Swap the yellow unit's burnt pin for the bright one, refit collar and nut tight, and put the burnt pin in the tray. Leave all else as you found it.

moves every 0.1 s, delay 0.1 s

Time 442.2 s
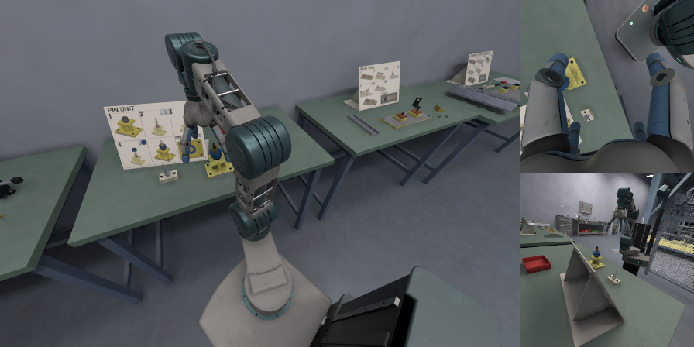C545 R459584370500600500432500426161t500407658i593500658m500593658r407500658e499546316

hold
B505500495
B517500483
B532499467
R499501503 B544498453
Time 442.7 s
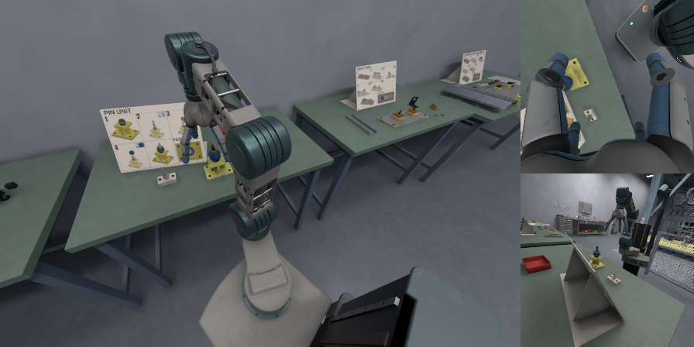C545 R458584370500600500432500426161t500407658i593500658m500593658r407500658e500546315

B552497445
B554497444
B550498449
B541498459
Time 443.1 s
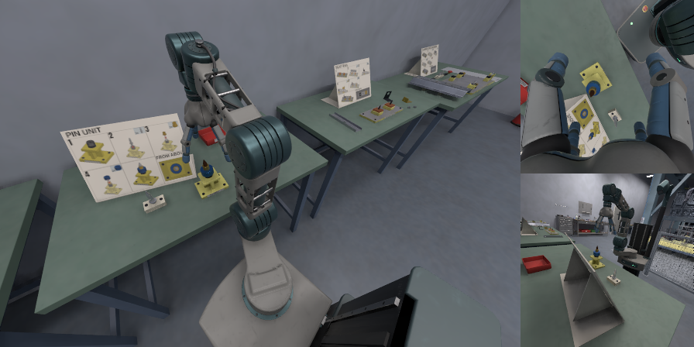C545 R459584370500600500432500426161t500407658i593500658m500593658r407500658e501546314

B527499472
B512500489
R501499497
hold
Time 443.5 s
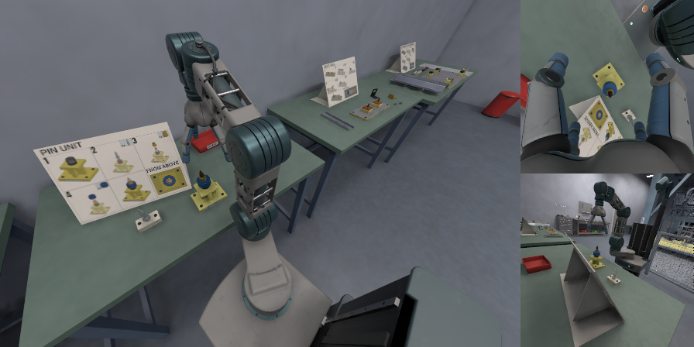C545 R459584370500600500432500426161t500407658i593500658m500593658r407500658e499546316

hold
hold
R500500500
hold
hold
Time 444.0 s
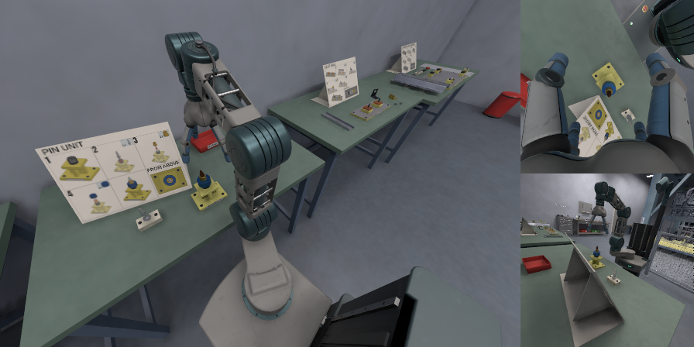C545 R459584370500600500432500426161t500407658i593500658m500593658r407500658e499546316

R496503499500519500500t500512500i488500500m500488500r512500500
R492507499500538500500
R489509498500548500500t500511499i489500499m500489499r511500499
R489509498500550500500t500510499i490500499m500490499r510500499
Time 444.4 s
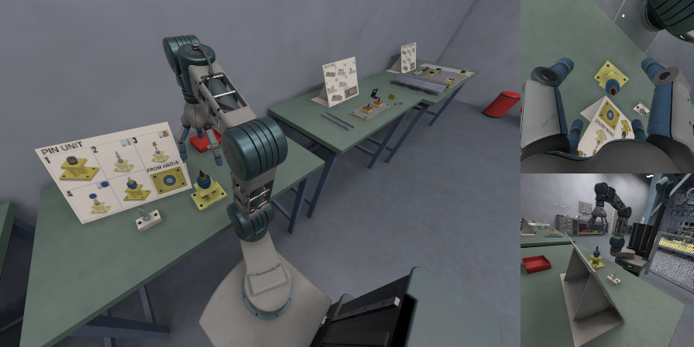C545 R457586369500600500411500454146t500418658i583500658m500583658r417500658e498546315

R490509498500551500500t500512500i489500500m500489500r511500500
R489510498500552500500t500513500i488500500m500488500r512500500
R489510499500552500500t500513500i488500500m500488500r512500500
R489509498500551500500t500512500i488500500m500488500r512500500
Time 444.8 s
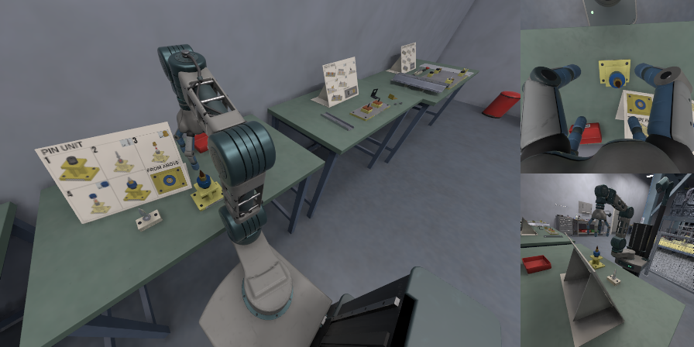C545 R452590369500600500404500526120t500432657i571500658m500571658r429500658e492546312

R489509498500551500500t500512500i488500500m500488500r512500500
R489510498500551500500t500512500i488500500m500488500r512500500
R489512499500552500500t500512500i488500500m500488500r512500500
R490514499500551500500t500505500i488500500m500488500r512500500
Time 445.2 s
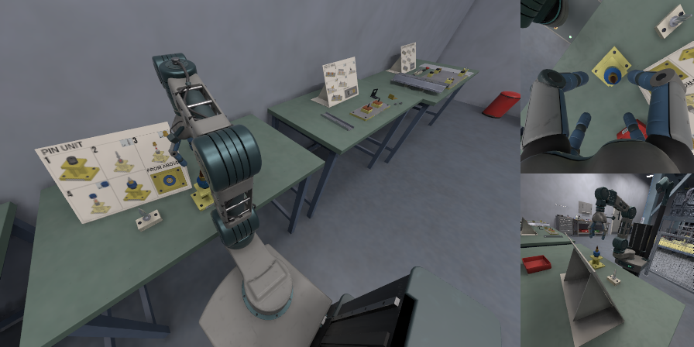C545 R447594368500600500447500585090t500447657i557500658m500557658r443500658e486546309

R490520499500548500500t500505500i495500500m500495500r505500500
R491525498500543500500i495500500m500495500r505500500
R494524499501528500500t500504499i495500499m500495499r505500499
R498519500501512500500t500510498i484500497m500484497r516500497
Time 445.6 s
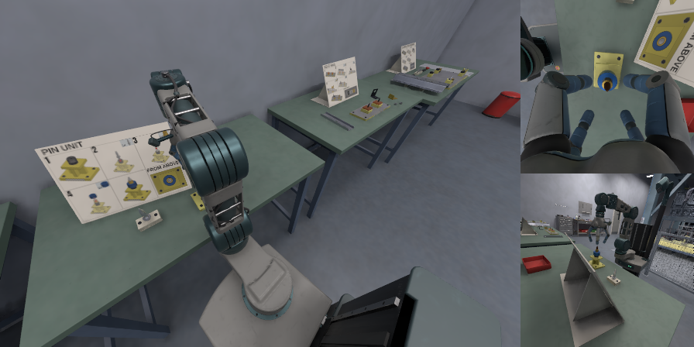C545 R444603367500600500510500600076t500454657i548500658m500548658r452500658e481546307

R500510500500503501500t500503499i495500499m500495499r505500499
R500503500t500498501i502500501m500502501r498500501
hold
hold
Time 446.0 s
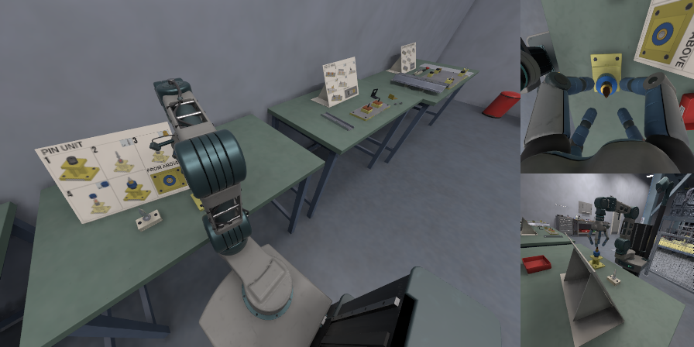C545 R443607368500600500516500599067t500456657i542500657m500542657r458500657e480546306

R500500500i502500500m500502500r498500500
R500504500t500502499i496500499m500496499r504500499
R501512500t500508498i488500497m500488497r512500497
R502521500t500504499i494500499m500494499r506500499
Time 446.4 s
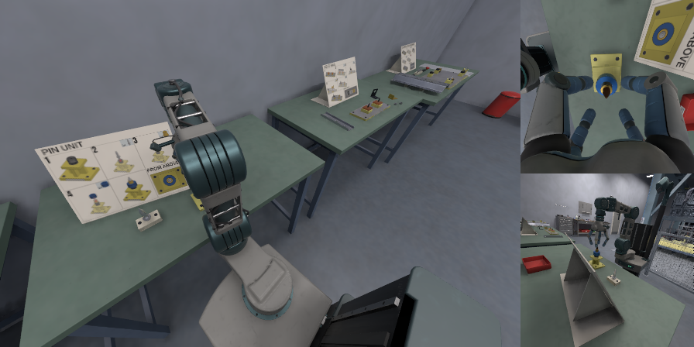C545 R443608368500600500515500599068t500456657i543500657m500543657r457500657e480546305

R503527500t500509498i487500497m500487497r513500497
R502528500t500497502i505500502m500505502r495500502
R501527500t500496502
R500522500t500507502i494500502m500494502r506500502
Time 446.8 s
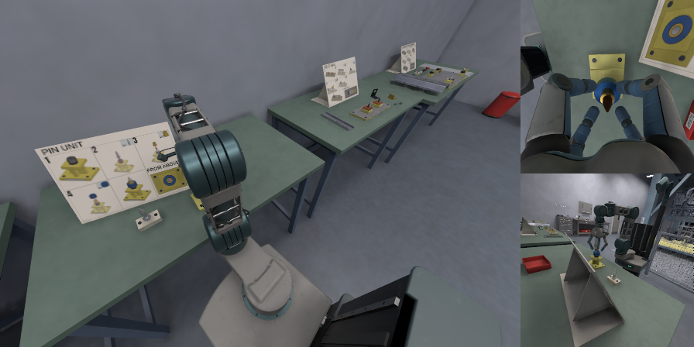C545 R444619368500600500515500599056t500461657i536500656m500536656r464500656e480546305

R500516500t500512500
R500509500t500513500i488500500m500488500r512500500
R500504500t500507497i488500496m500489496r511500496
Rt500518491i472500486m500473486r527500486
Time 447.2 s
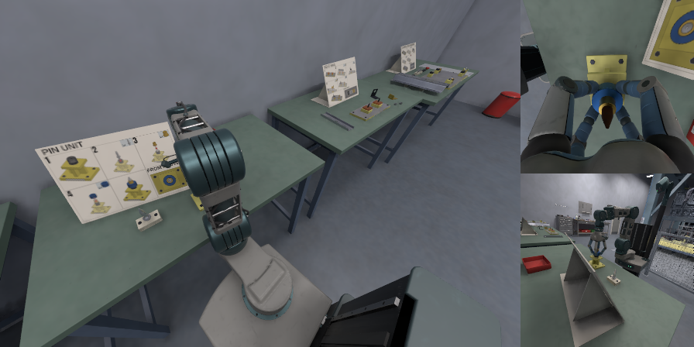C545 R444624368500600500515500599046t500467659i533500659m500532659r468500659e479546306

Rt500525486i461500476m500461477r538500477
Rt500526487i461500476m500462477r538500477
R501501500500497500500t500527485i458500473m500459474r541500474
R500501500500477500500
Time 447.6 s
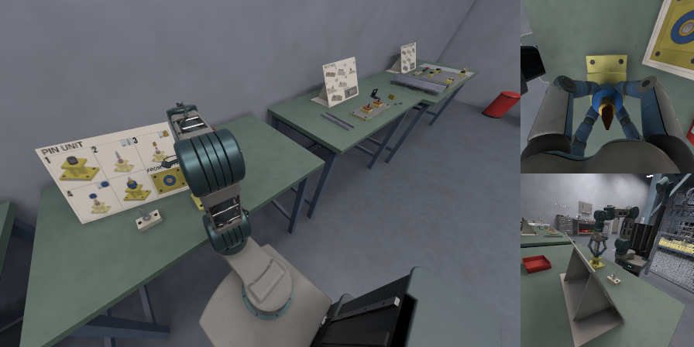C545 R444625368500600500515500599043t500469657i532500657m500531657r469500657e479546306

R500501500500456500500t500527486
R500501500500444499500
R500501500499441499500
R500501500499441500500
